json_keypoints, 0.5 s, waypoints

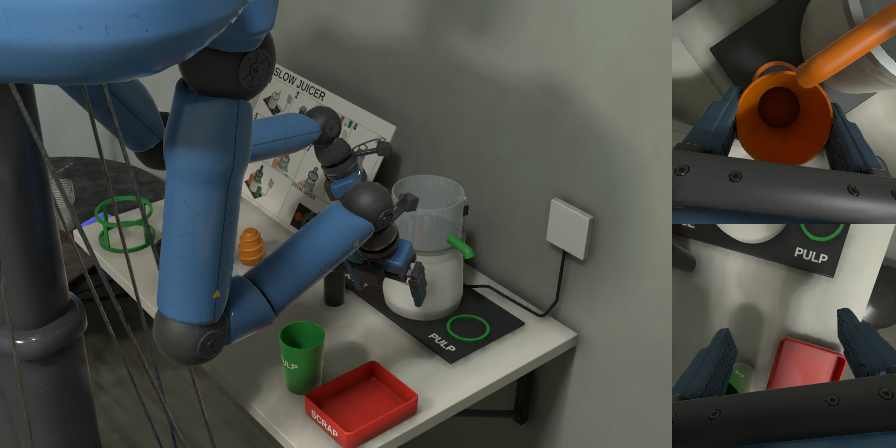R 400 -230 184, 41 10 -91, 23 -97 0, 94. L 628 -11 116, 24 -34 -91, -83 -56 0, 74. Base. Camera -670 -1006 1108, 66 55 -52, 64 -77 0
{"right": {"points": [350.6, -241.6, 292.8, 387.2, -174.6, 184.0, 412.9, -285.7, 184.0]}, "left": {"points": [599.4, 30.4, 225.2, 588.7, -37.4, 116.0, 666.9, 15.5, 116.3]}, "base": [0.0, 0.0, 0.000]}

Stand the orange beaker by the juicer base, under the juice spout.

{"right": {"points": [350.3, -241.2, 292.7, 387.1, -174.3, 184.0, 412.8, -285.4, 184.2]}, "left": {"points": [616.6, 11.7, 207.6, 607.8, -55.1, 98.5, 682.8, -4.2, 98.9]}, "base": [-0.2, 0.2, 0.001]}
